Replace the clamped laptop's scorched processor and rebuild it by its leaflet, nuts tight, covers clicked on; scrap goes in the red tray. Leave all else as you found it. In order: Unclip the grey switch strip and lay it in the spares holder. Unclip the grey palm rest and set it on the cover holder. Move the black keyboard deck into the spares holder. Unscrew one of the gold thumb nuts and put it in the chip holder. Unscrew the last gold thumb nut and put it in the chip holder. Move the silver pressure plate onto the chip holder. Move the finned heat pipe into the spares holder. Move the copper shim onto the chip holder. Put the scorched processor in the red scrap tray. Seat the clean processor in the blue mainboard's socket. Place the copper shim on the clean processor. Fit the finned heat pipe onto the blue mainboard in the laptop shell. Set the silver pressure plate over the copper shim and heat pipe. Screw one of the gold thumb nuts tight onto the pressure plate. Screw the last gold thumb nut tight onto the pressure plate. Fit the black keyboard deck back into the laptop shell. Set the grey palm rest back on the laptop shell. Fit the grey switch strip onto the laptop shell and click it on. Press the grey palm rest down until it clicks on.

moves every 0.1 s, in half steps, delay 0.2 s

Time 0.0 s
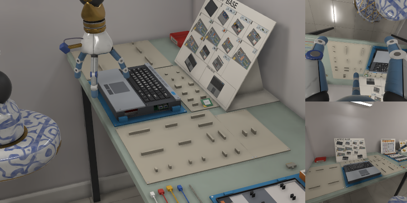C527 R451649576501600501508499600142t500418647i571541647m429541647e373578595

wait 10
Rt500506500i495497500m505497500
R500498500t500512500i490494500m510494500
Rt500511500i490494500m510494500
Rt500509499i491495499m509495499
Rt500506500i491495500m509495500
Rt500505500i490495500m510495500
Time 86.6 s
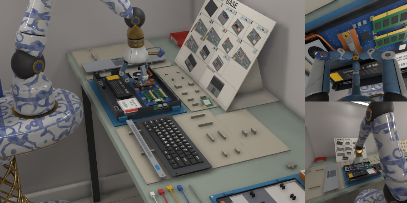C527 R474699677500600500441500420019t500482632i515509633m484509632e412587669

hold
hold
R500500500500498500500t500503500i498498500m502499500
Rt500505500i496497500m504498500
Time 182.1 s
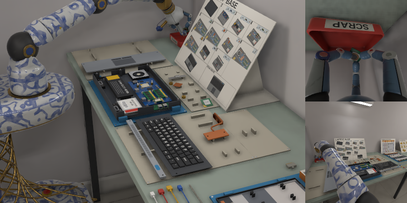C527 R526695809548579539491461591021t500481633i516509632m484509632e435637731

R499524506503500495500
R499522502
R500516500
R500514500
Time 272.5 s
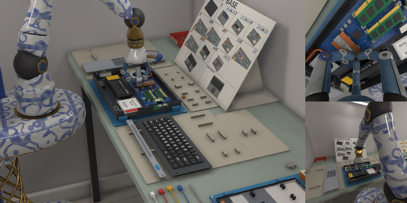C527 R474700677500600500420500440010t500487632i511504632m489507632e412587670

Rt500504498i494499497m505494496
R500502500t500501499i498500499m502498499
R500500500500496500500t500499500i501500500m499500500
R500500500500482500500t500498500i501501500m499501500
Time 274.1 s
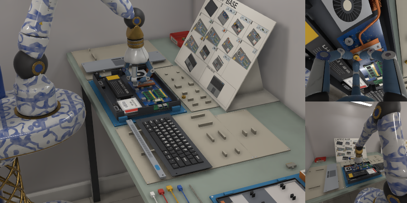C527 R474700677500600500581500442019t500482633i515509632m485509633e415585661

hold
R500502500t500503500i498499500m502499500
R500504500500502500500t500505500i496498500m504498500
R498504499500504500500t500505500i496498500
R498502499499510502500t500505500i496498501m504497500
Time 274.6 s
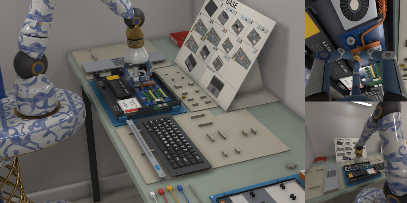C527 R474700677501600500584499446019t500483633i515509632m485509633e415585660

R500502500500524500500t500502500i501500501m504497500
R501502498500544500500t500500499i499500500m501499500
R499502497500574500500t500503497i496498497m505497496
R500502500500600500500i494498497m504497496
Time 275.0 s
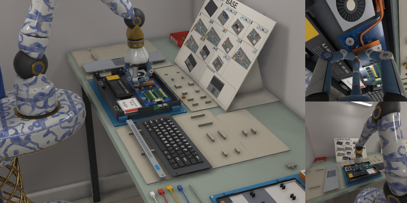C527 R474700677500600500579500438010t500488633i512506632m489507633e415585661

R500502500500614500500t500504498e492504525
R500502500498616499500
R501502498498616499500i493500497m502497499
R501502498499616497500i492501497m502495498
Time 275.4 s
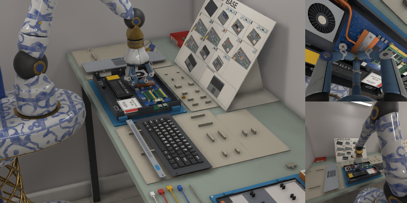C527 R474700677500600500524500403010t500488632i513505632m490507632e414585664

R501502498499616497500
R501504498500610500500
R499504497500570500500
Rt500504498i492499496m504494497
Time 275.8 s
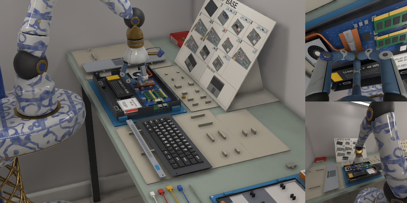C527 R474700677500600500442500418009t500488632i512505632m490508632e412586669

hold
Rt500505498i491499495m505493496
Rt500504498i493499496m504494497
R499504497500502500500t500501499i497500499m501498499
Rt500499500i501500500m499500500
Rt500499500i501501500m499501500
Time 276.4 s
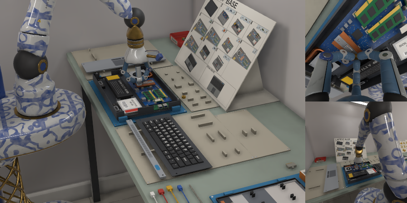C527 R474700677500600500421500439009t500488632i512505632m490507632e412587670

Rt500498500i502502500m498502500
R500502500t500497500i503502500m497502500
Rt500495501i504502500m496502500
Rt500495500
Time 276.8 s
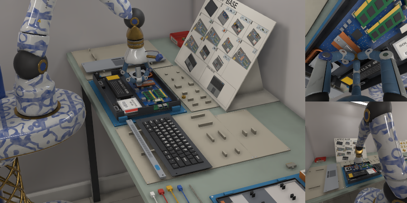C527 R474700677500600500420500440012t500487631i513505632m489508632e412587671

Rt500495501
hold
Rt500496502
hold
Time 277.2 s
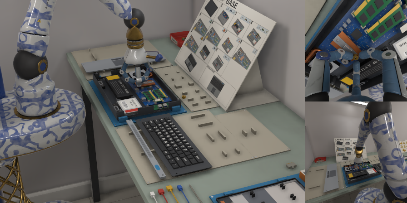C527 R474700677500600500420500440020t500483631i517507632m485510632e412587671

R502496501
R504478500500496500500t500496503
R507460499500486500500
R516468495499458502500t500501500i500501500m499500500
R526486488499430502500
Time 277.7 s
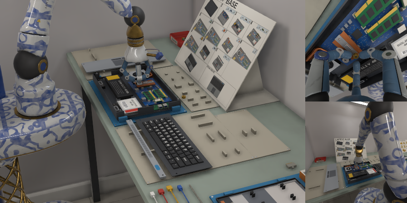C527 R474697677500600500422500438022t500479633i517507632m485510632e411586670

R532498485499416502500t500502499i500502500
R532498485502414501500m499500501
R533500488502412501500
R533502488500412500500
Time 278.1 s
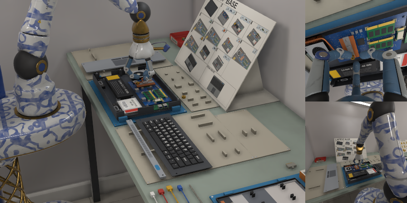C527 R480694675500600500463500407022t500481633i517509632m484510632e413586667

R532500485500412500500
R532500485502412501500
R532500485502412501500
R533500488502414501500
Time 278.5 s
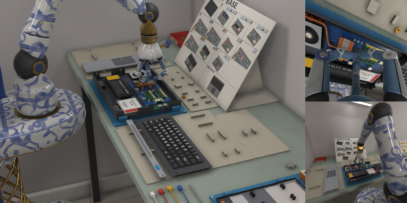C527 R487694672500600500527500404022t500481633i517510632m484510633e419588665

R533500488503414499500
R532500485501412498500
R532500485500412500500
R531500487500412500500
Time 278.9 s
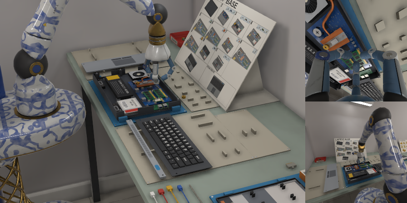C527 R494694669500600500580500440022t500481633i517510632m484510633e425590661

R533500488502412501500
R533500488502412501500
R534500486501414498500
R532500485501412498500
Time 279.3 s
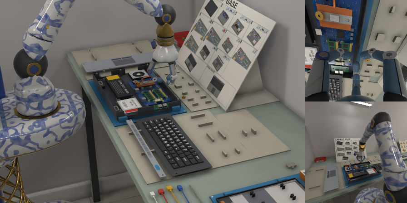C527 R501694666499600500600501502022t500481633i517510632m484510633e431592658

R531500487502412501500
R531500487500412500500e525516486
R534500486501414498500e523516485
R531502487501416498500
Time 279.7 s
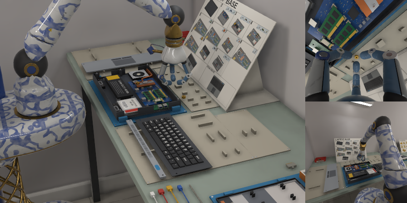C527 R508694663499600500578501563022t500481633i517510632m484510633e437595653

R529518488501424498500
R521534490500440500500
R512536495500466500500
R504532497500488500500
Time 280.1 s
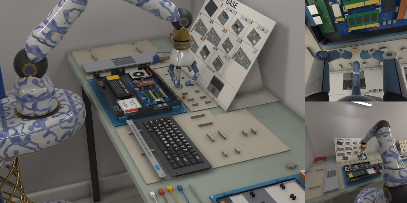C527 R515697660500600500529500596022t500481633i517510632m484510633e442599649

R499518502
R500506500501500498500
hold
R500498500
